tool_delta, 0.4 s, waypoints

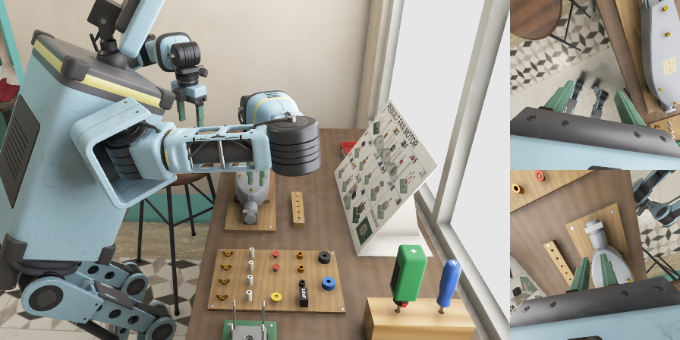R 1 605 1006, 0 100 -3, -99 0 17, 20. L -203 531 1250, 0 100 0, 75 0 -66, 75. Base. Camera 716, 0 49 87, 100 0 0

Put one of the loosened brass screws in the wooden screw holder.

R483516508500498501500 L500500500 B500500500
